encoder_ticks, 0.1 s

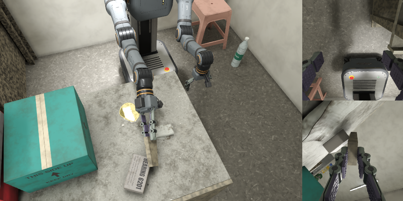R joints 76 2 32 -15 -37 58, 898 -282 845, 93 -19 -32, 36 68 63, 17. L joints 45 -16 70 -13 -115 6, 596 97 598, 0 0 -100, 0 -100 0, 106. Torso joints 378. Camera 1212 -388 1590, -52 18 -84, 32 95 1
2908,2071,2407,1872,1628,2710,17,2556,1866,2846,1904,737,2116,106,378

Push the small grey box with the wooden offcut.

2861,2079,2495,1886,1591,2697,0,2556,1865,2846,1904,737,2116,106,378
